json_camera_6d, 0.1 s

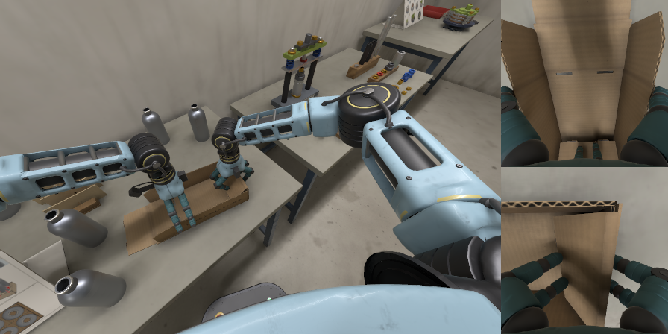R -61 53 650, 0 62 79, 88 -38 29, 49, tips 19 -35 119, 19 30 116, -19 30 116, -19 -30 115. L -218 105 574, 0 61 79, -43 -71 55, 112, tips 19 91 115, 19 -95 112, -19 -95 113, -19 93 114. Base. Camera 574, 0 -61 -79
{"right": {"position": [-0.061, 0.053, 0.650], "rotation": [-0.477, -0.692, 0.542, 0.879, -0.375, 0.294], "gripper": 0.049, "thumb": [0.019, -0.035, 0.119], "index": [0.019, 0.030, 0.116], "middle": [-0.019, 0.030, 0.116], "ring": [-0.019, -0.030, 0.115]}, "left": {"position": [-0.218, 0.105, 0.574], "rotation": [-0.901, 0.344, -0.263, -0.433, -0.713, 0.551], "gripper": 0.112, "thumb": [0.019, 0.091, 0.115], "index": [0.019, -0.095, 0.112], "middle": [-0.019, -0.095, 0.113], "ring": [-0.019, 0.093, 0.114]}, "base": [0.000, 0.000, 0.000]}

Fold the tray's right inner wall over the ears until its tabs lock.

{"right": {"position": [-0.057, 0.055, 0.656], "rotation": [-0.477, -0.691, 0.543, 0.879, -0.377, 0.292], "gripper": 0.040, "thumb": [0.019, -0.030, 0.117], "index": [0.019, 0.027, 0.115], "middle": [-0.019, 0.027, 0.115], "ring": [-0.019, -0.027, 0.114]}, "left": {"position": [-0.218, 0.105, 0.575], "rotation": [-0.903, 0.340, -0.264, -0.431, -0.710, 0.558], "gripper": 0.112, "thumb": [0.019, 0.096, 0.111], "index": [0.019, -0.096, 0.111], "middle": [-0.019, -0.095, 0.113], "ring": [-0.019, 0.096, 0.111]}, "base": [0.000, 0.000, 0.000]}
